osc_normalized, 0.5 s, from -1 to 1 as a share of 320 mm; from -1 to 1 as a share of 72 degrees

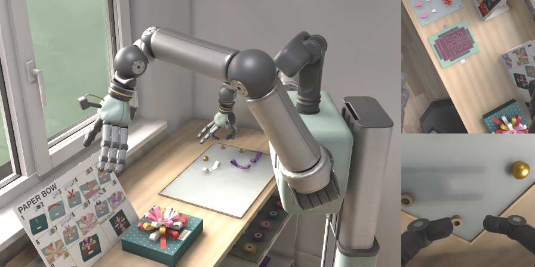R 250 -766 85, 8 -9 -99, 97 24 5, 28, tips 0 -24 129, 23 103 129, 0 22 131, -23 102 129. L 589 196 551, 37 23 -90, 52 -85 0, 126, tips 0 76 145, 23 -74 147, 0 -74 147, -23 -74 147. Base. Camera 339 1317 1167, 0 -89 -45, -100 0 -1

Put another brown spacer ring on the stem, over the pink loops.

[-0.236, -0.106, -0.089, -0.006, 0.000, -0.077, 0.56, 0.000, 0.000, 0.000, 0.000, 0.000, 0.000, 0.000, 0.000, 0.000, 0.000, 0.000, 0.000, 0.000, 0.000, 0.000, 0.000, 0.000, 0.000, -1.00, 0.000, 0.000, 0.000, 0.000, 0.000, 0.000, 0.000, 0.000, 0.000, 0.000, 0.000, 0.000, 0.000, 0.000, 0.000]
